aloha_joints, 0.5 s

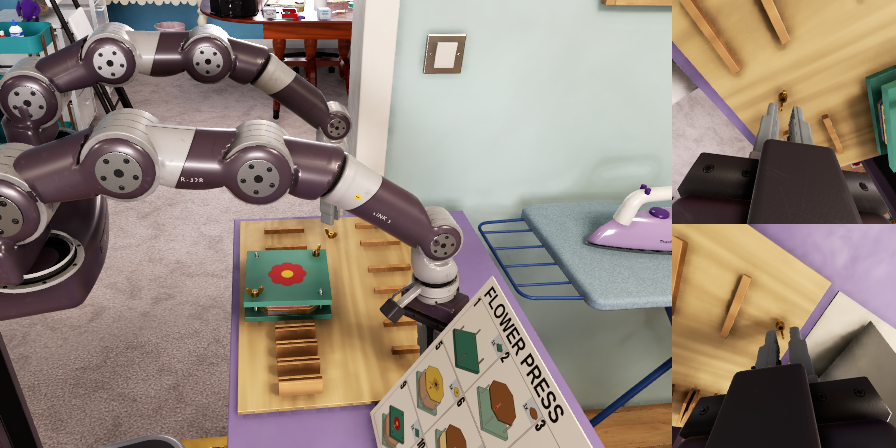R joints 14 70 12 41 -6 52 -39, 621 -351 65, 7 -11 -99, 47 -87 13, 16. L joints -10 65 12 49 0 52 -42, 598 95 64, 0 -1 -100, -78 -63 0, 16. Torso joints 799. Base. Camera 225 -924 739, 30 79 -54, 94 -33 4
[-0.169, 1.143, 0.218, 0.864, 0.008, 0.913, -0.725, 0.17, 0.248, 1.225, 0.203, 0.707, -0.112, 0.909, -0.680, 0.17, 0.799, 0.000, 0.000, 0.000]

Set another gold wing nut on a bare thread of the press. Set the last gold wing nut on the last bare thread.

[-0.167, 1.172, 0.219, 0.848, 0.009, 0.900, -0.727, 0.17, 0.247, 1.255, 0.202, 0.691, -0.114, 0.896, -0.677, 0.17, 0.799, 0.000, 0.000, 0.000]
